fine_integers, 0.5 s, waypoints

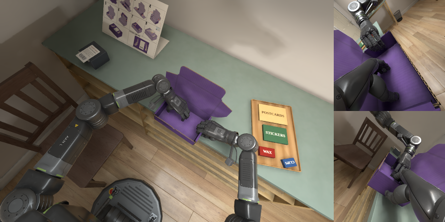R 616 -124 833, 1 32 -95, 3 95 33, 9, tips 15 41 123, 20 65 125, 4 65 125, -12 66 121, -28 70 109. L 641 40 817, 1 0 -100, -4 100 0, 73, tips 15 -4 125, 21 -92 126, 4 -92 125, -13 -94 122, -28 -94 108. Base. Camera 319 -62 1602, 37 18 -91, 54 -84 5
61612,-12373,83343,458,30918,5164,887,1529,4110,12289,2000,6489,12466,448,6505,12450,-1234,6626,12094,-2752,7023,10942,64089,4024,81683,-638,31349,-39,7338,1516,-351,12454,2090,-9214,12575,350,-9163,12474,-1282,-9393,12191,-2757,-9355,10762,0,0,0

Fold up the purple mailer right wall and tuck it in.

62244,-11966,86702,491,31248,3099,3366,1521,2319,12313,2001,7146,12467,445,6989,12501,-1236,7092,12149,-2742,7286,10946,63963,4304,80257,-613,31449,225,7575,1545,-238,12454,2090,-9214,12572,362,-9254,12556,-1278,-9410,12190,-2781,-9497,10697,-7,-9,-4
